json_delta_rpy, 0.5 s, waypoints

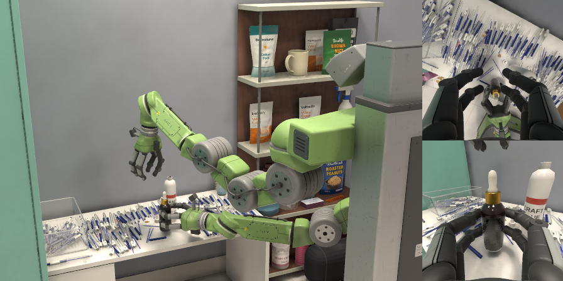R 610 381 77, 82 57 -9, 57 -82 0, 34, tips 19 -24 146, 18 26 146, -18 26 146, -18 -24 145. L 678 426 215, 16 7 -99, 42 -91 0, 33, tips 18 24 147, 18 -25 147, -18 -24 147, -18 24 146. Camera -1031 901 867, 88 -37 -29, -39 -92 -1

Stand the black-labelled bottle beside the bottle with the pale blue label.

{"right": {"position": {"x": -2.7, "y": -69.8, "z": 40.2}, "rotation": {"roll": 0.0, "pitch": -0.3, "yaw": -5.3}, "grip": 0.15, "thumb": {"thumb_x": -0.1, "thumb_y": 33.5, "thumb_z": -17.3}, "index": {"index_x": 0.0, "index_y": -47.1, "index_z": -27.6}, "middle": {"middle_x": 0.0, "middle_y": -48.0, "middle_z": -27.7}, "ring": {"ring_x": 0.0, "ring_y": 45.7, "ring_z": -25.8}}, "left": {"position": {"x": 0.0, "y": -0.1, "z": 0.1}, "index": {"index_x": 0.0, "index_y": -0.2, "index_z": 0.1}, "middle": {"middle_x": 0.0, "middle_y": 0.1, "middle_z": -0.5}, "ring": {"ring_x": 0.0, "ring_y": 0.1, "ring_z": -0.1}}}
